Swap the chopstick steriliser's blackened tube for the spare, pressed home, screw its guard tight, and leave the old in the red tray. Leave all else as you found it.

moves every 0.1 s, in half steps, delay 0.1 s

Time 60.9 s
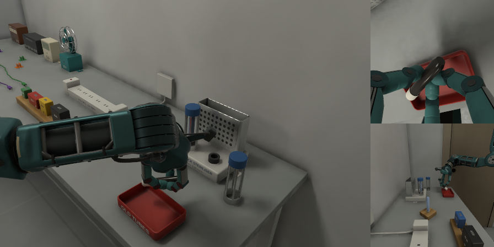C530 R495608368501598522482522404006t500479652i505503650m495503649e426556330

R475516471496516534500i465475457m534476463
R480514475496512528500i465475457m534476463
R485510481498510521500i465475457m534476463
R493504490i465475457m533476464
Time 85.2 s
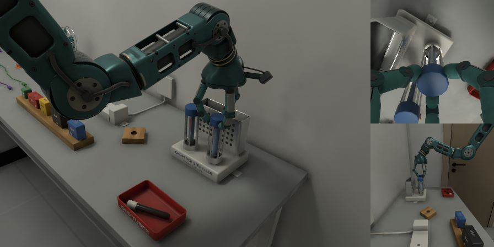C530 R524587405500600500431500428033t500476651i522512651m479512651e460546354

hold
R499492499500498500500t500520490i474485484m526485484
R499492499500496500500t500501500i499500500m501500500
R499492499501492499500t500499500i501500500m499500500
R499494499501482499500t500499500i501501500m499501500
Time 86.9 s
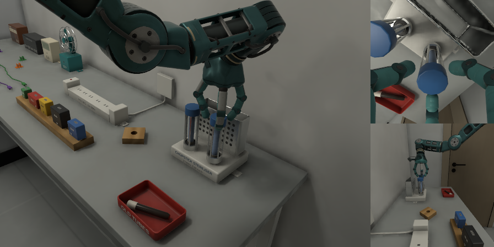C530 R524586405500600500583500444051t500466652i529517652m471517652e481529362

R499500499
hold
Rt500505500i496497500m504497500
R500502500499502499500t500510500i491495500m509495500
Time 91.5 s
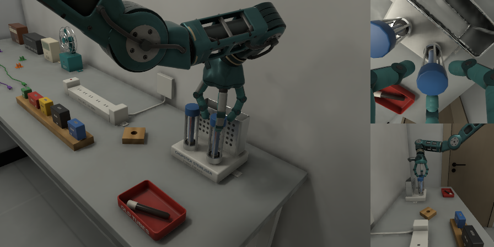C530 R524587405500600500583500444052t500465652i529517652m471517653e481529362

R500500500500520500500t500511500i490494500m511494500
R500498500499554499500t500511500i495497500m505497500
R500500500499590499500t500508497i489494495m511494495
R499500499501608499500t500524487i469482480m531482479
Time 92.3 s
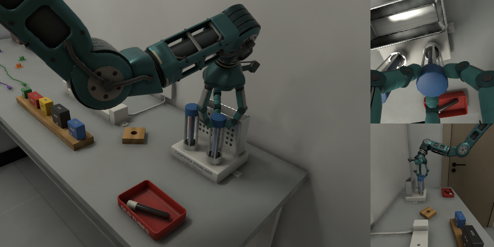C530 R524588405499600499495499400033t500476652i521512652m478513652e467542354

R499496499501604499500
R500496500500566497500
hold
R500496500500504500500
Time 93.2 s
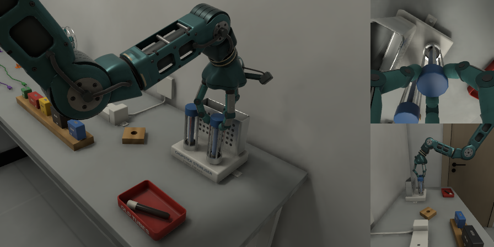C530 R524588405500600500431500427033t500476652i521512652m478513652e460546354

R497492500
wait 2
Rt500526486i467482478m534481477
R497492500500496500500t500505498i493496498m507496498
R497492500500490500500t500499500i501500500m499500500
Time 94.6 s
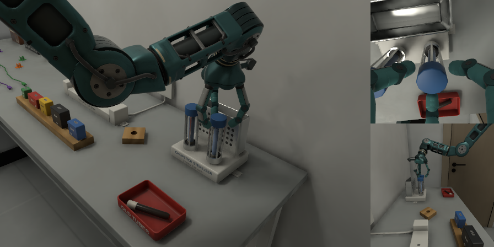C530 R524587404500600499516499401051t500466652i529517652m471517653e471539356

R500498500500396500500t500501500
R500498500500434500500
hold
hold
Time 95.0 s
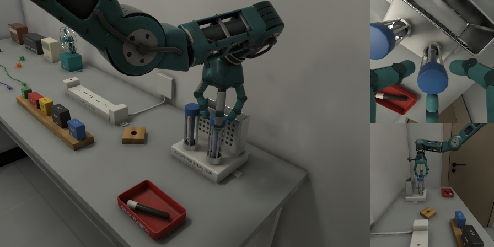C530 R524587405500600500582500443053t500466652i530517652m470517652e481529361

hold
R500500500500500500500
R500500500
R500500500500502500500t500506500i495497500m505497500
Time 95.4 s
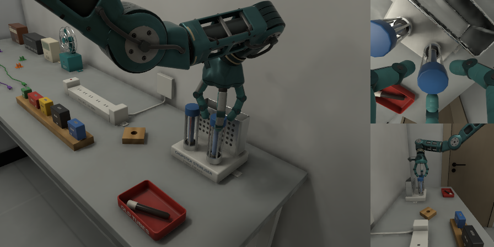C530 R524586404500600500583500444053t500466652i530517652m470517652e481529362

R500500500500504500500t500511500i490494500m510494500
R500500500500506500500t500512500i490494500m510494500
R500500500500510500500t500505500i495497500m505497500
R500500500500534500500t500512495i485491493m515491493
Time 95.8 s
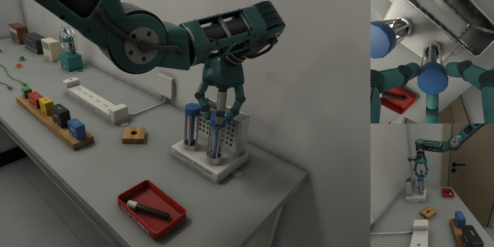C530 R524587405500600500582500442039t500473653i524514653m476514653e481529361

R501502499500574500500t500527484i466480476m533481476
R501502499500602500500t500540472i454473457m546474457
R500500497500612500500i454474457
R500498497500612500500i455474458
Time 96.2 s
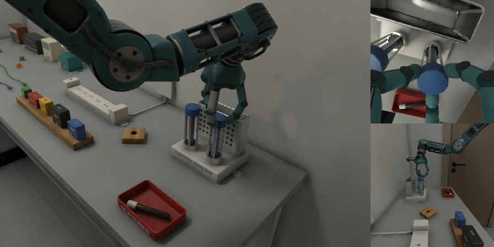C530 R524587405500600500546500411033t500476652i522513652m479512652e475536357

R500498497500612500500
R499498499499612499500
R497498497499612499500
R499496499500588497500
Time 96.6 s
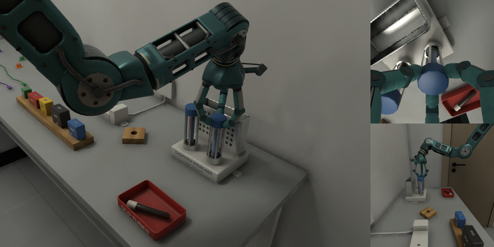C530 R524587405499600500465499406032t500477651i522513652m479512651e464544354

R499496499500544497500
hold
hold
R499496499500498500500t500530483i463478472m537479473
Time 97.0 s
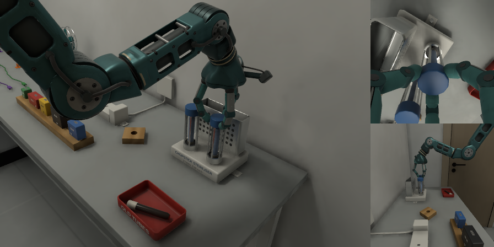C530 R524587405500600500431500428032t500477651i522513652m479512651e460546354

R497496497500496500500t500511495i485491493m514492493
R497498497500492500500t500499500i500500501m500500501
R499498499500480500500t500499500i501500500m499500500
R499498499499446501500t500499500i501501500m499501500
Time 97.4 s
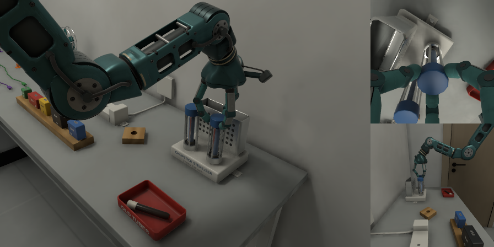C530 R524587405500600500433500426034t500475651i522513652m478513652e460546354

R500500497499410501500t500499499i501501499m499501499
R500502497500392500500t500495500i504502500m495503500
R501500499500386500500t500493500i505503500m494503500
R501500501501386501500t500493500
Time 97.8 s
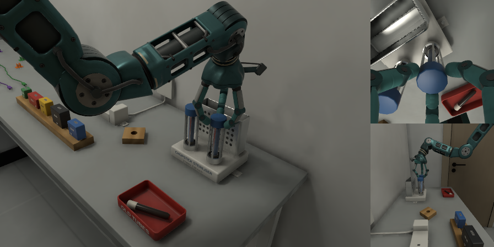C530 R524587404500600499484499401041t500471652i525514652m476514652e466543354

R501498501501388501500t500497500
R500500500500388500500
R501498501500396500500
R501498501501434501500t500500501
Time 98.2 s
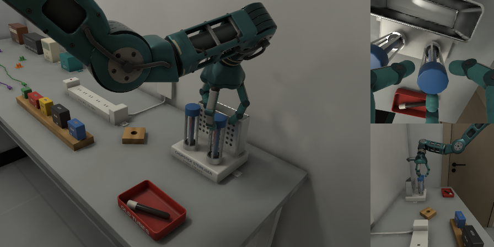C530 R524587404500600499563499422051t500466652i529517652m471517652e477534359

R500498500501476501500
hold
hold
hold
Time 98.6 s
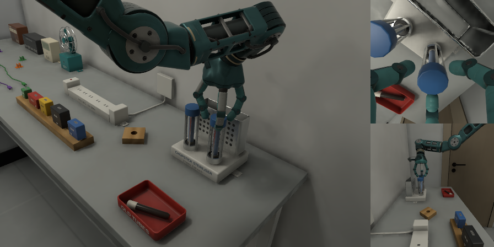C530 R524587405500600500583500444052t500466653i529517652m471517652e481529362

hold
R501504501
R501506501
hold
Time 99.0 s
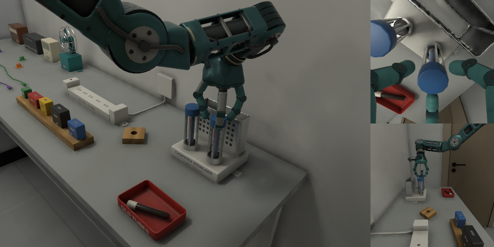C530 R524587405500600500583500444052t500466653i529517652m471517652e481529362

hold
R500500500500502500500t500502500i499499500
R500500500500504500500t500508500i494496500m505497501
R500500500500508500500t500513500i490494500m509495501
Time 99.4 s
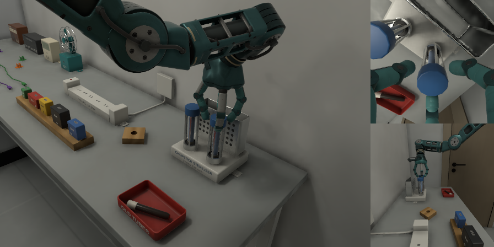C530 R524587405500600500582500443051t500467653i529517652m471517652e481529362

R500500500500518500500t500513500i490494500m510494500
R501500499500554500500t500506500i496497500m505497500
R501500499499592499500t500509496i490494495m511494495
R500502497500610500500t500525486i470483480m531482480
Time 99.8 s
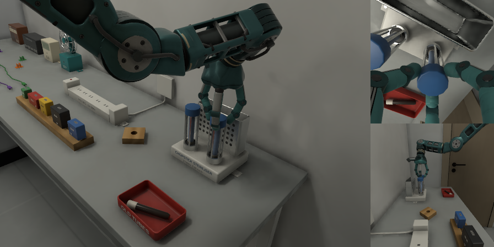C530 R524587405500600500563500422037t500475654i523513654m476514654e479532360

R500502497500612500500t500539474i456475462m545474461
R500500497500614500500t500541471i454473456m547473456
R500498497500614497500
R500498497500614497500
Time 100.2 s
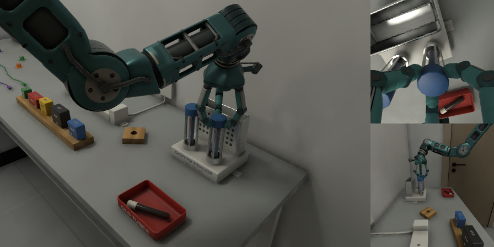C530 R524588405499600499485499401033t500477652i522513652m478512652e468542354

R499498499501606499500m546474457
R499496499501566499500
R499496499500526497500
hold
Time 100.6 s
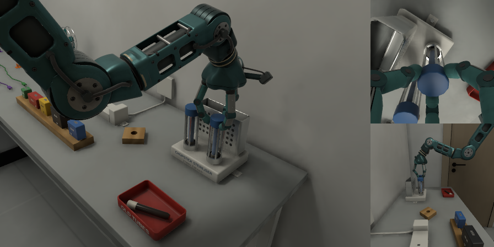C530 R524588405500600501433500426033t500477652i522513652m478512652e460546354

hold
R499496499500498500500t500532481i462478471m538478471
R499496499500496500500t500512495i485491493m515491493
R499498499500492500500t500499500i500500501m500500501
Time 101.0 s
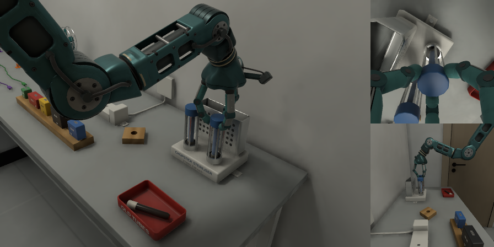C530 R524588405500600500432500427033t500476652i522513652m478513652e460546354

R499498499500480500500t500499500i501500500m499500500
R499498499500446500500t500499500i501501500m499501500
R500500497500410500500t500499499i501501499m499501499
R501500499500392500500t500495499i504502499m496503499
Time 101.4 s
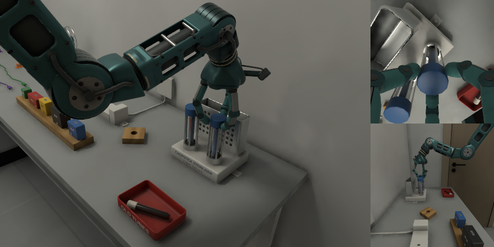C530 R524587405500600500447500415038t500473653i524514653m477514653e461545354

R501500499500386500500t500492500i506503500m494503500
R500500500500388500500t500492500i505503500
R501500501501388501500t500497500
R501500501501388501500
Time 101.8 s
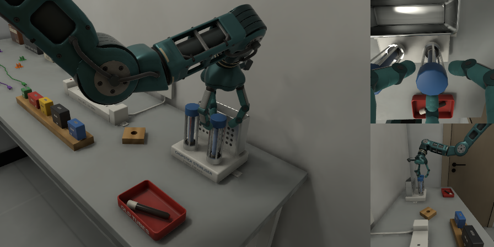C530 R524588404500600500536499407052t500465652i529517652m471517652e471539355

R501498501500396500500t500501500
R500498500500434500500
hold
hold
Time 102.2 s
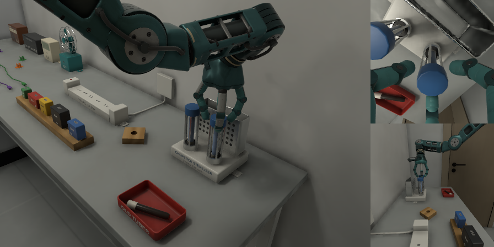C530 R524587405500600500583500444052t500466652i530517652m471517652e481529361

R500500500500500500500
hold
hold
R501500501500502500500t500502500i498499500m502499500
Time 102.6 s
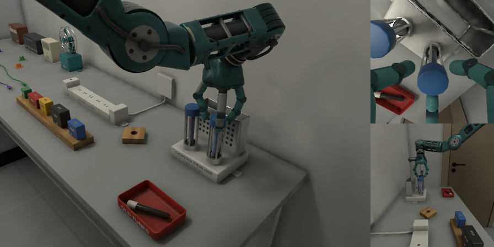C530 R524587405500600500583500444052t500466652i530517652m471517652e481529362

R500500500500506500500t500508500i493496500m507496500
R500500500500510500500t500511500i490494500m510494500
R499500499500518500500t500511500i490494500m510494500
R501500499500552500500t500503499i496498499m505497498
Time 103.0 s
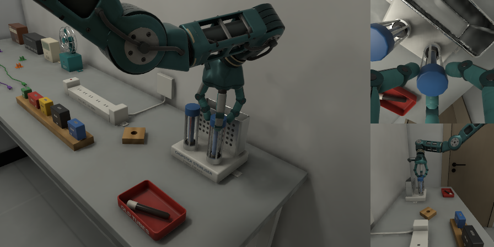C530 R524587405500600500580500439038t500473653i524514652m476514653e481529361

R501500499500590500500t500516492i479488488m523487487
R500502500500610500500t500528484i467481476m535480474
R500500500500612500500t500534478i460477467m541476465
R499498499500612500500t500536476i458476463m543475461
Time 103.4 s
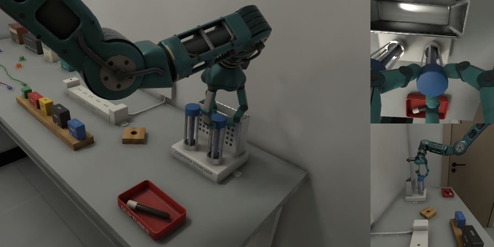C530 R524588405500600500536500407034t500475652i522513652m478513652e473538356

R499498499499612499500t500537474i457475460m544474458
R499498499499612499500t500537475m544474459
R499496499501604499500
R500496500501566499500
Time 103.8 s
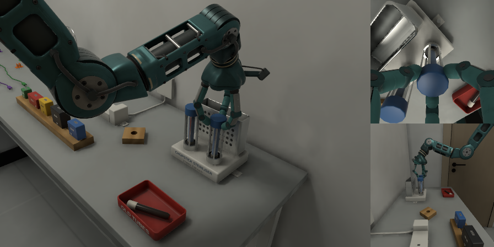C530 R524588405500600500447499415033t500476651i522512651m479512651e462545354

hold
R500496500500504500500t500535478i458476464m542475463
Rt500530483i463479472m538478471
Rt500526486i467481477m534480476
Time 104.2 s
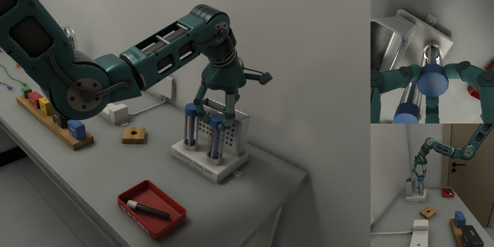C530 R524588405500600500431500427033t500476651i522513651m478512652e460546354

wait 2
R499494499
R499492499
Rt500529484i465480474m536479473
Rt500532481i461477469m540477468
Rt500535477i458476463m543475462
Rt500537475i457475460m544474459
Rt500522489i472484482m529483482
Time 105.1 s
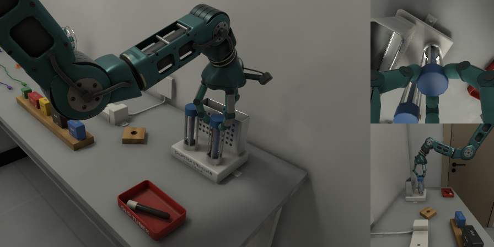C530 R524588405500600500431500427033t500476651i522512651m479512651e460546354

R499492499500498500500t500502499i497498499m503498499
R499492499501494499500t500499500i501500500m499500500
R499494499501490499500t500498500i501501500m499501500
R499496499500468500500t500498500i501500500m499501500
R497500497499430501500t500498500i501501500m499501500
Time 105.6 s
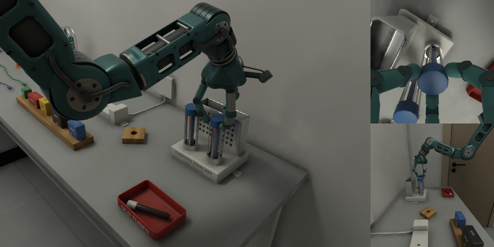C530 R524587405500600501433501425037t500474651i524514652m477514652e460546354

R499504499499400501500t500494501i505503500m495503500
R500504500500390500500t500493501
R503500500500388500500
R501500499500388500500t500498500m498501500
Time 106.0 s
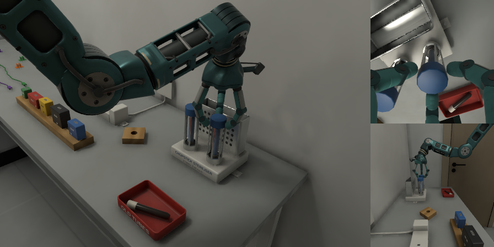C530 R524587405500600500493500400047t500468652i527516652m473516652e467543354

R500500500501388501500m499501500
R500500500501388501500
R501498501500408500500
R501498501500452500500
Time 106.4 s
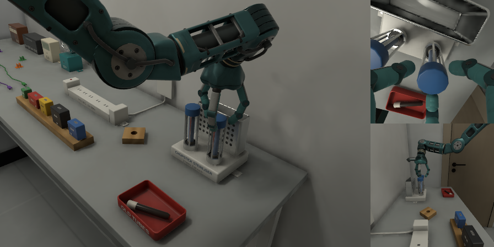C530 R524587404500600500569500427051t500466652i529517652m471517652e478533359

hold
hold
hold
hold
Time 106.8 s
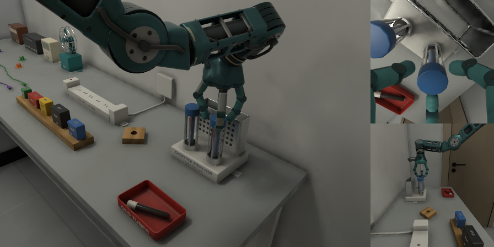C530 R524587405500600500583500444051t500466652i529517652m471517652e481529362

R500502500
R501504501
hold
hold
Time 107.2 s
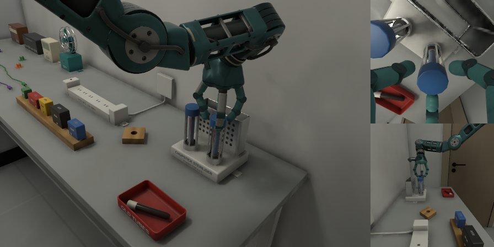C530 R524587405500600500582500443051t500466652i529517652m471517652e481529362

hold
Rt500504500i496498500m504498500
R500500500500504500500t500510500i492495500m509495500
R500502500500508500500t500511500i490494500m510494500
R499500499500518500500t500511500i490494500m510494500
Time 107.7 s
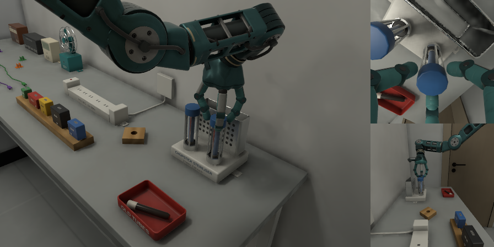C530 R524587405500600500581500442040t500472652i525514652m475514653e481529362

R501500499500554500500t500508497i489493495m512493494
R501502499500592500500t500522488i471483481m530483480
R499502499500610500500t500536475i458476461m544475460
R499500499500612500500t500538473i456475458m545474457
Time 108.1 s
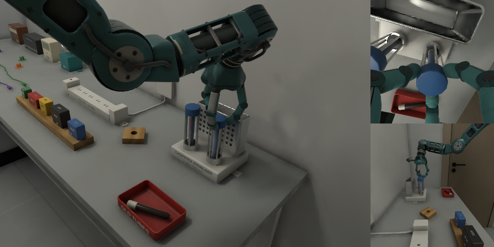C530 R524588405500600500545500411034t500475652i521512652m478513652e476535358

R499498499500612500500t500538474i457475459m544474458
R499498499501612499500t500537475i457475461
R499498499500612497500m544474459
R500496500500604497500
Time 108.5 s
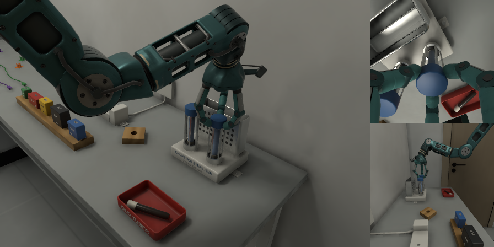C530 R524588404499600500465500406033t500475651i521512651m479512652e465544354

R500496500501566499500
hold
R500496500499504499500
hold
